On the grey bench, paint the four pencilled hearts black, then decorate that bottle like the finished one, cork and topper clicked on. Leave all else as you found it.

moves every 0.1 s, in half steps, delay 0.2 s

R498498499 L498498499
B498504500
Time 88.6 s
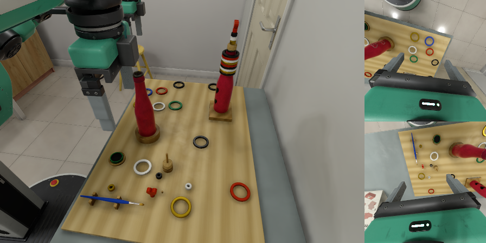C543 R474557323500600500507500600110e426514244 L461568434500600500508500600110e393528497

B494516500
B488531500
R494496508 B483543500
B479550500
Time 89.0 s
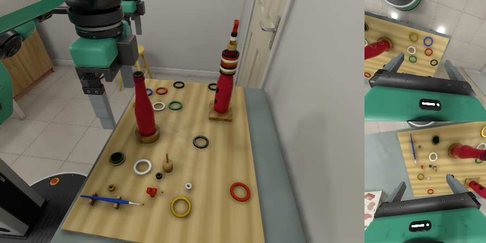C543 R472557327499600500507500600110e424514251 L459568439500600501508499600110e391528503

B479552500
B481547500
B484538500
B490525500
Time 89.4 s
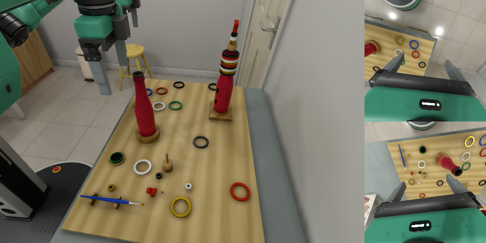C543 R464557352500600499507501600110e417514273 L451569463501600500508500600110e384528525

hold
hold
hold
hold
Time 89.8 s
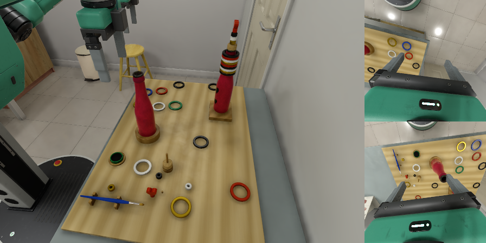C543 R463557357499600499507501600110e415514279 L450569469500600500508500600110e383527531

hold
hold
hold
hold
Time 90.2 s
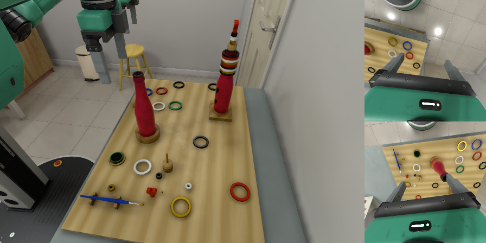C543 R463557357499600499507501600110e415514279 L450568469500600500508500600110e382528531

hold
hold
R497500497499500498494 L497496497499500498500
R494514487500500494500 L500492487498502492500
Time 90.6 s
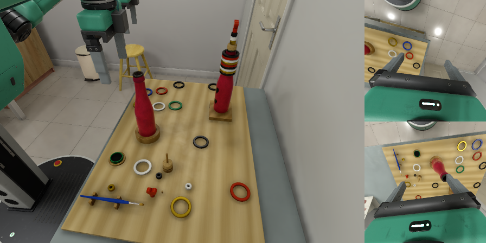C543 R463557357499600500507500600110e415514279 L450568468500600500508500600110e382528531

R492532473498502488484 L507486473498504486500
R491552455498502480500 L512476455497506476500
R489568443498502473486 L514468442495508468500
R487576437498502471500 L514466435494510464500
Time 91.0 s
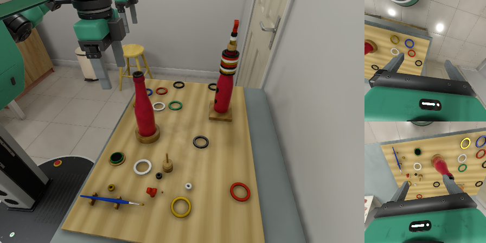C543 R462564352508600498508501600092e412516272 L452566464511599498510501599110e382527531

R485580436497504470487 L516464435491512463500
R487580435497504468500e462532434 L517466437492512465500e504484493
R487580435497502468486e460534437 L517466437494510464500e505480490
R486580433497502470500 L516462435493510462500e509482489
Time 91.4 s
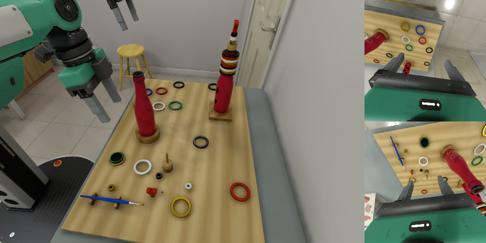C543 R460581339530595496510501599065e405523257 L455559450535593491519502598110e383525530

R484580434497504470487 L516462435491510463500e511486488
R484580434497504468500 L514462435492510465500
R485576436497502468488 L511466440492510467500
R486574438495502470500 L508472452494508473500
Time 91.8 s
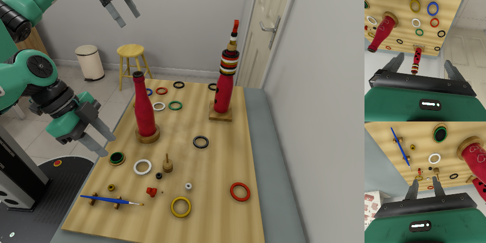C543 R457598325551586493513501599038e396533244 L459551436558580483526501596110e385521528

R487570441496502472494 L507478467496506480500
R488554453498502478500 L503488482498504488500
R490538467499502484500
R495518483499502490500
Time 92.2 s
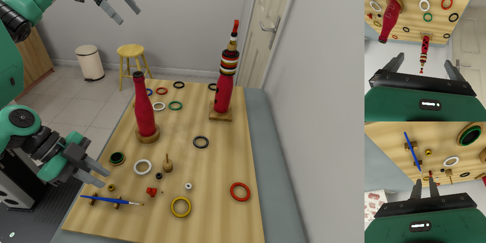C543 R454613313567574490514500599020e387546235 L461547428568570478531500595110e387520526

hold
hold
hold
R498498501
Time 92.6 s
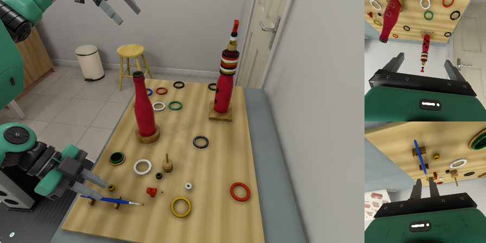C543 R453616311570571490515500599020e385549234 L461547429569569478531500595110e387520526

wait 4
L496496501
hold
hold
hold
R500512500 L505516494500504500493
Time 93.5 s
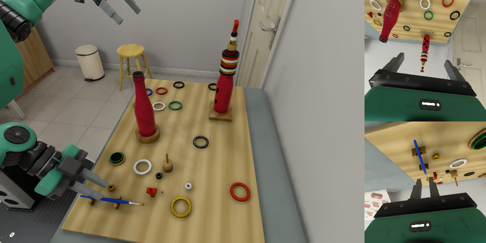C543 R453616311570571489515500599020e385549234 L461547429568569478531500595110e387520526

R504526499500498500500 L514536490498508499478
R505538496 L526562482497514497500e516522499
R503542497e509514503 L533578478497518497483
R500540500 L534588475499520496500
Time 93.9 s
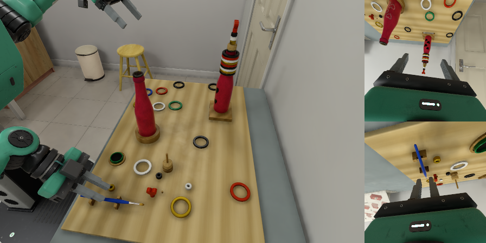C543 R454620311570571490514500599020e386551234 L464554427568568473537500593088e389523526

R500534500 L536592475496522495484
R500526500 L536594475496522495500
R498516501 L536594475496522495484e534536490
L536594475496522495500e537534485
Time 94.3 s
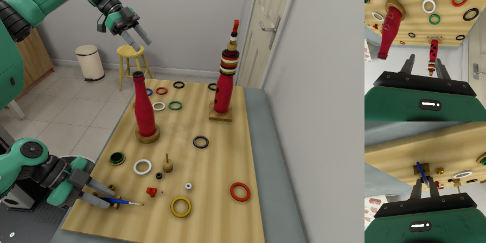C543 R455628311570571490514500599020e388554235 L472574421565566462551501586055e395531525

R498500499500500500480 L534590475496522495485e537534483
L534592475497522497500
L533586478499520496492
L526566484499516496500
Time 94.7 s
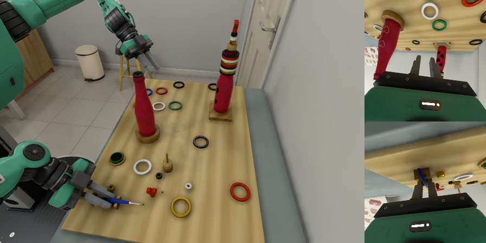C543 R454629311570571490514500599008e388555235 L480594416559563450564501577024e403538522

L516546489497510497500
L507522494
R496496501 L499506498499502498500
R498482501
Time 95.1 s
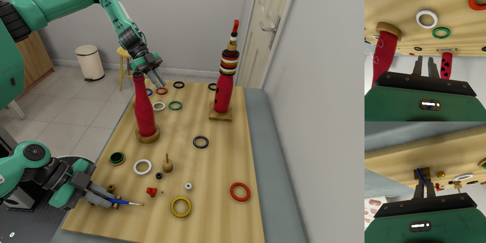C543 R454629311570571490514500599008e388555235 L485606413556562445570500571016e407543519

R497464503501500504500
R488448514502500512500
R479440529502500520500
R471438550504500528500e531444526
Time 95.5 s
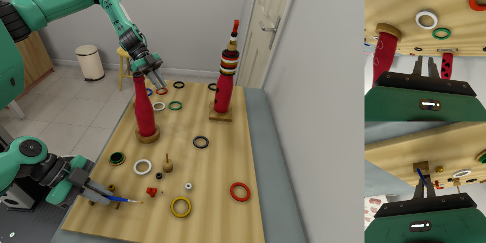C543 R453623312567573491514500599008e387551235 L485605413556561444571500571016e407543519

R463440565505500532500e544440541
R457444573503500532500
R454446576504502534500
R454450576506502534500
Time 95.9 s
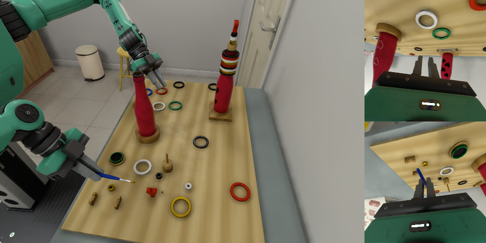C543 R446610324550586493514500599008e395539242 L485605413556561444571500571016e407543519

R454450576506500534500 L498498499
R453452574505500532500
R458454569505502530500e537466554
R466462554505502524500
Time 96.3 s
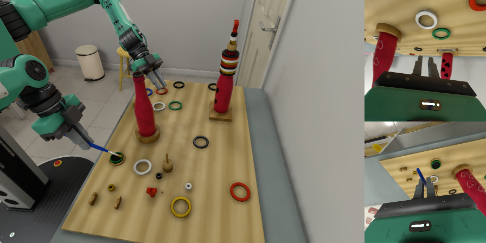C543 R437600340527596496515500599008e404531253 L485605413556561444571500571016e407543519

R476474538503500516500
R487486519502500508500
hold
hold
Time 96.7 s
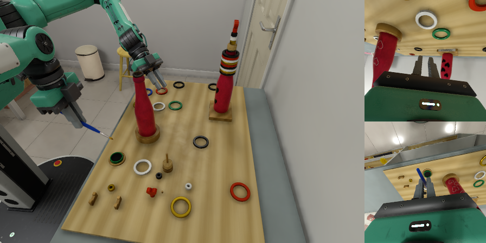C543 R432594349515599497516500599008e409526260 L485605413556561444571500571016e407543519

hold
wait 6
L499498496
hold
L498498499
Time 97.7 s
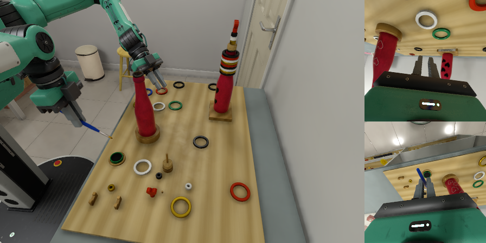C543 R432594349515599498516500599008e409527260 L485605413556561444571500571016e408543519

hold
R498500499
R498514499
R496532499
R496552501
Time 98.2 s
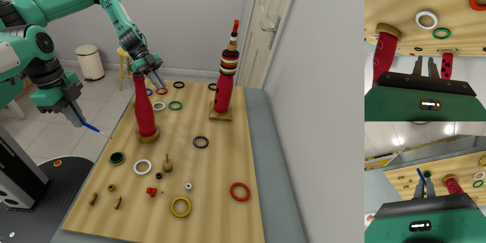C543 R432594349515599498516500599008e409527260 L485605413556561444571500571016e408543519

R496568501
R496574499e515534508
R494572500
R496554499
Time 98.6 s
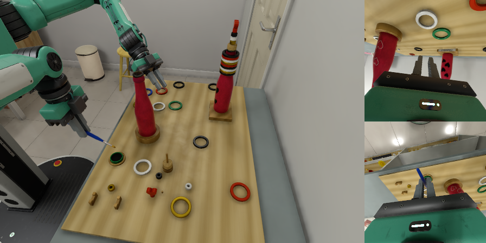C543 R432609349515599498516500599008e412534261 L485605413556561444571500571016e408543519

R498536499
R498526499
R498516501
R498508501
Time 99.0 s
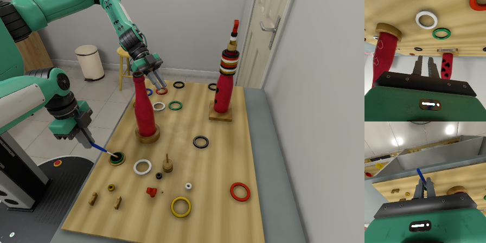C543 R431618349515599498516500599008e414539262 L485605413556561444571500571016e408543519

R498502499
R499488498500498500500
R500474500499496498500
R501470502501494489500
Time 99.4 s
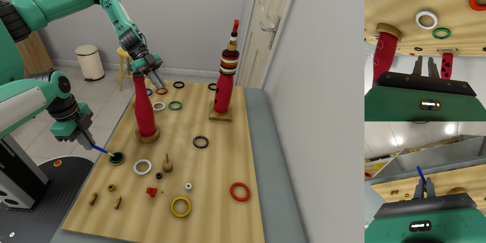C543 R431618350515599498515500599008e414539262 L485606413556561444571500571016e408543519

R502474506501488483500
R505478515501484477500
R508484527502480470500
R506496534503478468500
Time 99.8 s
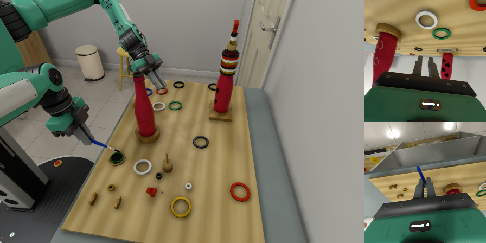C543 R432613351524597499509498600008e413537262 L485605413556561444571500571016e408543519

R505504536503478468500
R505508536503478468500
R504510534501478468500
R504508534501480468500
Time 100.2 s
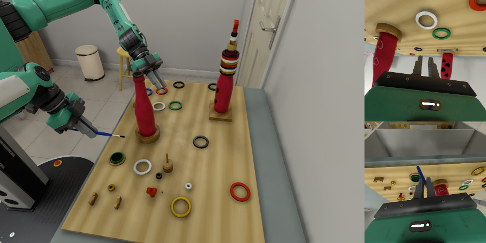C543 R434613359548588508490497599008e417537267 L485605413556561444571500571016e408543519

R504504534502480470500e519514530
R506500527503482476500e511510522
R511496517503488482500
R516496510501494489500
